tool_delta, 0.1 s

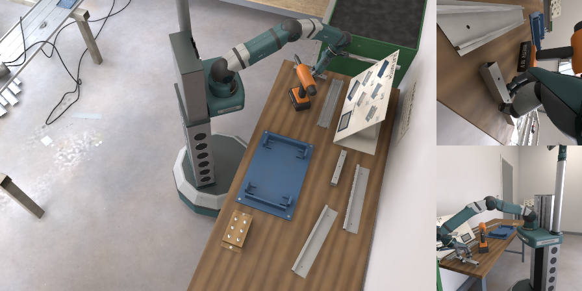R 441 1518 1387, -44 83 34, -46 12 -88, 19, tips 15 28 124, 24 63 125, 6 63 125. Base. Camera 1542, -3 85 53, 100 3 0

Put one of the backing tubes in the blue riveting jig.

R491498484500500500485t503523492i498487496m499489495 B500500500
